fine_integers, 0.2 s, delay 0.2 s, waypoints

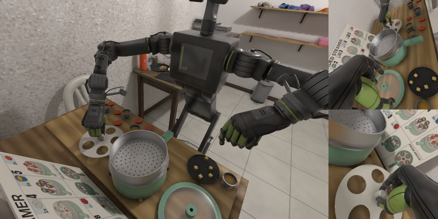R 552 -150 895, 0 0 -100, 81 59 0, 4, tips 15 33 124, 15 61 125, 7 44 65, -10 41 58, -21 40 52. L 409 313 1068, 1 0 -100, -50 86 -1, 39, tips 15 -10 124, 15 -84 125, 6 -43 74, -10 -40 66, -21 -39 59. Base. Camera 772 302 1378, -67 -45 -59, -60 80 8
55231,-14984,89504,14201,28022,64,424,1504,3296,12420,1548,6051,12540,677,4390,6496,-971,4096,5772,-2129,4040,5188,40859,31297,106831,-8141,30213,-132,3871,1478,-974,12431,1534,-8364,12543,648,-4327,7442,-972,-4050,6601,-2140,-3938,5941,0,0,0

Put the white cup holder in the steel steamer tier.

55231,-14984,98504,14193,28022,53,0,1604,4572,12030,1743,4801,12141,672,4435,6378,-974,4153,5661,-2134,4164,5122,40869,31361,106896,-8000,30219,-124,3866,1501,-1117,12427,1537,-8385,12544,646,-4320,7444,-972,-4052,6560,-2114,-3932,5878,-13,9,14
